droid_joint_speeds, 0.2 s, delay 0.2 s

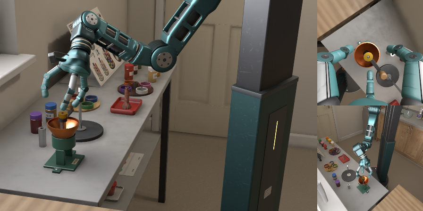R joints -58 28 95 44 -95 99, 281 490 208, 15 36 -92, 84 -54 -8, 89, tips 0 -53 152, 46 26 153, -45 26 153. Torso joints 751. Base. Camera -842 1385 774, 60 -71 -38, -76 -65 4

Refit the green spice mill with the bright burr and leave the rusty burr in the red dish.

[0.01, 0.08, 0.17, 0.03, -0.15, 0.15, 0.39, 0.000, 0.000, 0.000, 0.000, 0.000, 0.000, 0.000, 0.000, 0.000, 0.000, 0.000, 0.000, 0.00]
